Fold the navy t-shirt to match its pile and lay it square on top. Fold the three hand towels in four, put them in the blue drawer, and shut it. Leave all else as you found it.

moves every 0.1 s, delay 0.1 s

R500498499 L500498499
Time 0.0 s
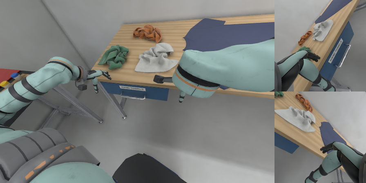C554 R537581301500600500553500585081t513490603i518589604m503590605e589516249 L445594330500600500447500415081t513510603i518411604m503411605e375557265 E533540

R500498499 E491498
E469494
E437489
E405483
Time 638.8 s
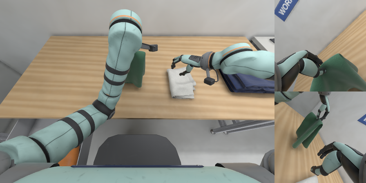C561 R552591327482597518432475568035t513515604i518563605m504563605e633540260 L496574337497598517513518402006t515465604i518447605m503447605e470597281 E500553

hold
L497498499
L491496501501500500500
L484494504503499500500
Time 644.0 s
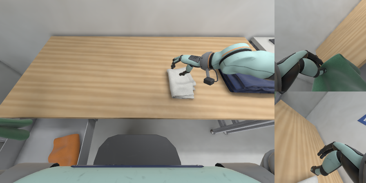C561 R552591328482597518431475568035t513515604i518563605m504563605e633541261 L354581266499598520502520402006t515465604i519447605m503447605e390599211 E500553

L501534498498502500500e519518503
L501535499498502500500e518517504
L500534504499502500500
L500531509500502500500
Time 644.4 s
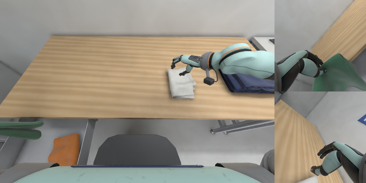C561 R552591328482597518431475568035t513515604i518563605m504563605e633541260 L354597265500598518499518402005t516465604i519447605m503447605e398607212 E500553

L501524510500502500500
L501517509e510508518
L501508505e505504512
Le501501504
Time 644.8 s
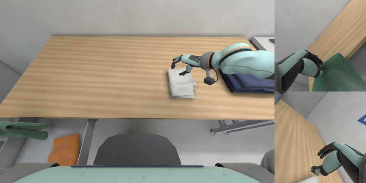C561 R552591328482597518431475568035t513515604i518563605m504563605e633541260 L354609269501598518496518402005t516465604i519447605m503447605e404613220 E500553

L500498499500501501500
hold
L500498499500500500500
hold
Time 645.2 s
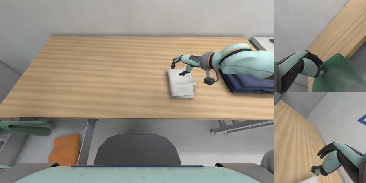C561 R552591328482597518431475568035t513515604i518563605m504563605e633541260 L354610270500598518496518402005t516465604i519447605m503447605e405613221 E500553

L501498499
E512499
E536498
E568496
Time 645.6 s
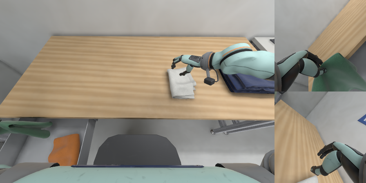C561 R553591327482597518432475569035t513515604i518563605m504563605e634541259 L354609271501598517495517402005t516465604i519447605m503447605e404613222 E501553

E600494
E625492
E640491
E643491
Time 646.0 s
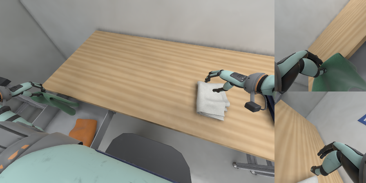C559 R586592302490597523462475589035t513515604i518563605m504563605e636541209 L380610323507598516459517410005t516465604i519447605m503447605e409614259 E522551

E634492
E613494
E583495
E548497
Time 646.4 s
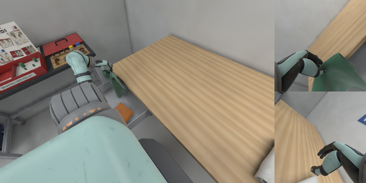C554 R614594243505597525518475595035t513515604i518563605m504563605e603544138 L455612375515598509416517448005t516465604i519447605m503447605e443616306 E556549

hold
hold
hold
hold
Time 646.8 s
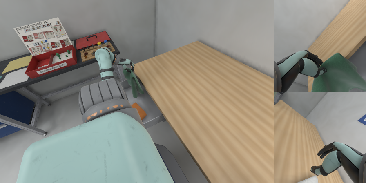C552 R615595225509597524534475591035t513515604i518563605m504563605e587544123 L480613381516598507409517463005t516465604i519447605m503447605e457617315 E566549

hold
hold
hold
hold
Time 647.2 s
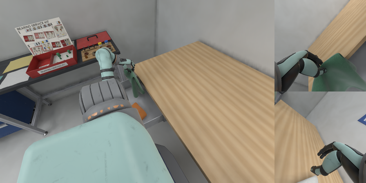C552 R615595225509597524534475591035t513515604i518563605m504563605e587544123 L480613382516598507409517463005t516465604i519447605m503447605e457617315 E566549

hold
hold
hold
hold
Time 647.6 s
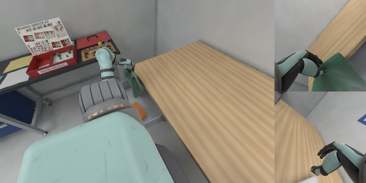C552 R615595225509597524534475591035t513515604i518563605m504563605e587544123 L480613382516598507409517463005t516465604i519447605m503447605e457617315 E566549

hold
hold
hold
hold
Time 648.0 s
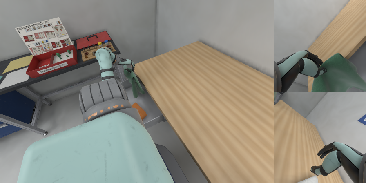C552 R615595225509597524534475591035t513515604i518563605m504563605e587544123 L480613382516598507409517463005t516465604i519447605m503447605e457617315 E566549

hold
hold
L501498501500500499500
L504498502501500497500
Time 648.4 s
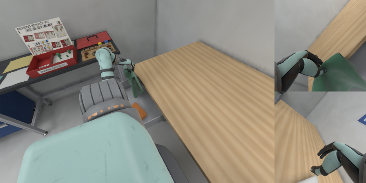C552 R615595225509597524534475591035t513515604i518563605m504563605e587544123 L480613382516598507409517463005t516465604i519447605m503447605e457617315 E566549

L507499503502500495500
L508499504503500494500
L509499505503500492500
L508500505504500491500e522504501
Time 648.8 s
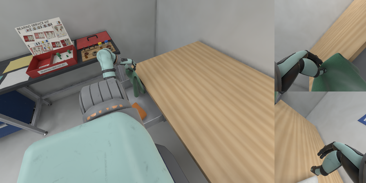C552 R615595225509597524534475591035t513515604i518563605m504563605e587544123 L483613383523597509410524464005t516465604i519447605m503447605e461618316 E566549

L505504503504500491500e522505499
L502508500503500492500e517505496
L499509498502500495500e512504494
L496509498502500496500
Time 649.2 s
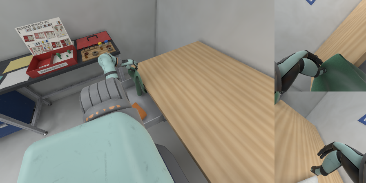C552 R615595225509597524534475591035t513515604i518563605m504563605e587544123 L486615385535593514414538465005t516465604i519447605m503447605e470620315 E566549

L492508496
L490505495
L489505495500500499500
L489506495
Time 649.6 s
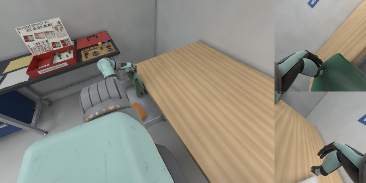C552 R615595225509597524534475591035t513515604i518563605m504563605e587544123 L484620384539591516416542466005t516464604i519447605m503447605e470621313 E566549

L490506495
L491505495
L490506496
L490507496e501502497
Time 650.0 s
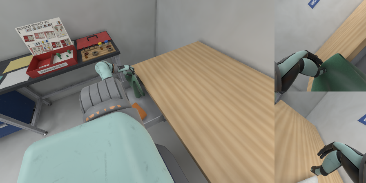C552 R615595225509597524534475591035t513515604i518563605m504563605e587544123 L480623382539591515416542466005t516464604i519447605m503447605e468622310 E566549

L491507495
L492508496
L492508496
L493509496
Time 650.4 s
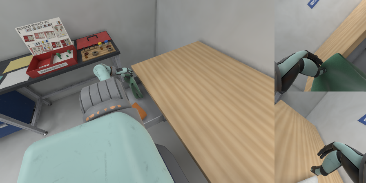C552 R615595225509597524534475591035t513515604i518563605m504563605e587544123 L476627381539591516416542466005t516464604i519447605m503447605e467623309 E566549

L494510497
L495509498
L496507498
L497505498
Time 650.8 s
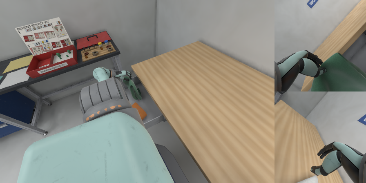C552 R615595225509597524534475591035t513515604i518563605m504563605e587544123 L473631380539591515416542466005t516464604i519447605m503447605e468623307 E566549

L498502499
hold
hold
hold
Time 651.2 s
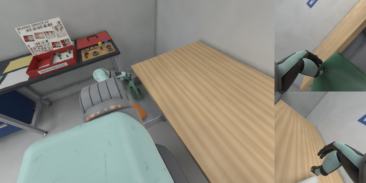C552 R615595225509597524534475591035t513515604i518563605m504563605e587544123 L473633379539591515416542466005t516464604i519447605m503447605e468623307 E566549

hold
L500499499
hold
L500498499
L500498499
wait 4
L498501499
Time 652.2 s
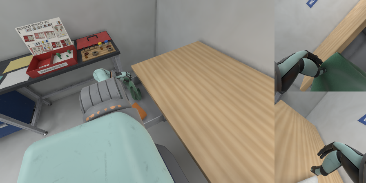C552 R615595225509597524534475591035t513515604i518563605m504563605e587544123 L473633379539591515416542466005t516464604i519447605m503447605e468623307 E566549

L496504498
L495506498501500499500e504501500
L494508498e505500501
L494509497
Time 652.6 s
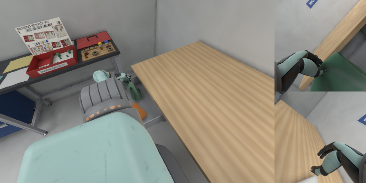C552 R615595225509597524534475591035t513515604i518563605m504563605e587544123 L471636379540590516416543466005t516464604i519447605m503447605e468623307 E566549

L493509497
L492509497
L492508497500500499500
L493509497
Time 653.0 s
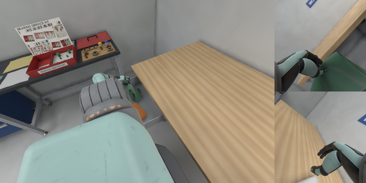C552 R615595225509597524534475591035t513515604i518563605m504563605e587544123 L469641378540590516416543466005t516464604i519447605m503447605e468624306 E566549

L493509497
L492508497
L492508497
L492508497e501500501
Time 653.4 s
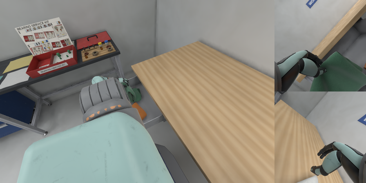C552 R615595225509597524534475591035t513515604i518563605m504563605e587544123 L466645376541590516417544467005t516464604i519447605m503447605e467624305 E566549

L492508497
L492508496
L491508496
L491508496
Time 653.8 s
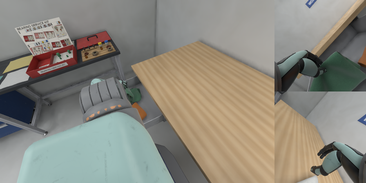C552 R615595225509597524534475591035t513515604i518563605m504563605e587544123 L462649375541590516417544467005t516464604i519447605m503447605e467624306 E566549

L492507496
L494505497
L495504498
hold
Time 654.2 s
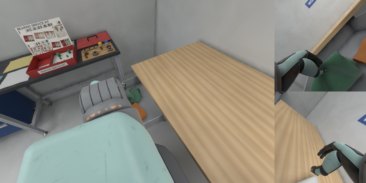C552 R615595225509597524534475591035t513515604i518563605m504563605e587544123 L459653374541590516417544467005t516464604i519447605m503447605e465623305 E566549

hold
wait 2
L497499498500500501500
L494499497
L491499496499500502500
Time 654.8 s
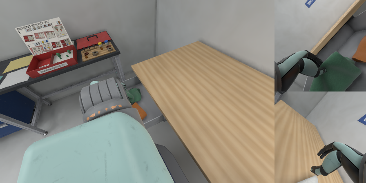C552 R615595225509597524534475591035t513515604i518563605m504563605e587544123 L458653374540590516416543466005t516464604i519447605m503447605e464623305 E566549

L488499495499500503500
L487499494499500504500
L488499494499500504500e489499493
L488500494498500504500
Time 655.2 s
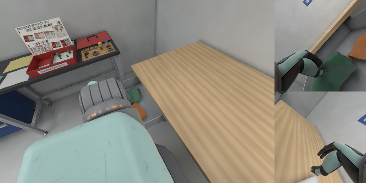C552 R615595225509597524534475591035t513515604i518563605m504563605e587544123 L454653372536592515414539466005t516464604i519447605m503447605e461623304 E566549

L488501494498500504500
L488501495497500505500
L489503495496500507500
L490504496496500507500
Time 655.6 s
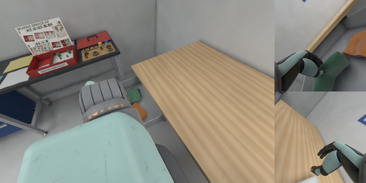C552 R615595225509597524534475591035t513515604i518563605m504563605e587544123 L449654369530595511412532464005t516465604i519447605m503447605e457623302 E566549

L490505496496500507500
L491507496496500507500
L491508496496500507500
L492508496496500507500
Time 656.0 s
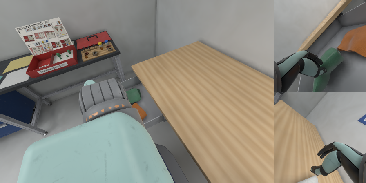C552 R615595225509597524534475591035t513515604i518563605m504563605e587544123 L444658367519598505409520463005t516465604i519447605m503447605e456622302 E566549

L492507496496500506500e503500503
L493508496496500506500
L494509497496500506500
L494510498496500506500
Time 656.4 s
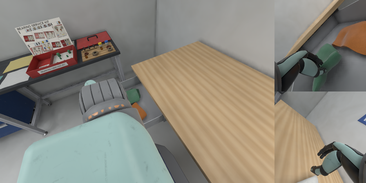C552 R615595225509597524534475591035t513515604i518563605m504563605e587544123 L441662366509600499408508462005t516465604i519448605m503447604e457622303 E566549

L494510498496500506500
L496507498497500505500
L497505498498500504500
Lt500479490m500506498
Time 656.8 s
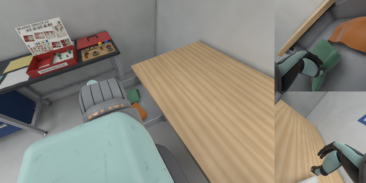C552 R615595225509597524534475591035t513515604i518563605m504563605e587544123 L438667365501600493408498462005t516466605i519448605m503448604e457622303 E566549

hold
hold
hold
L500502500499500501500
